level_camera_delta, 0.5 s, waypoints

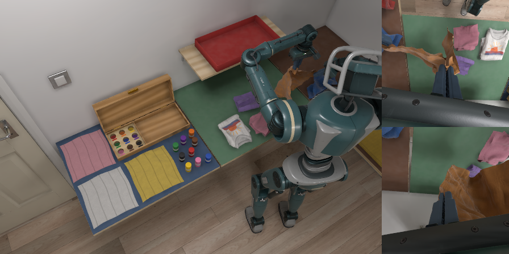R 714 1288 1179, -51 81 28, -46 1 -89, 2. L 555 1170 1120, 1 100 -5, -94 -1 -35, 2. Base. Camera 1570, 2 84 54, 100 -2 0

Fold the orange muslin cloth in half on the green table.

R520487500493474484498 L508519484500500500503 B500500500
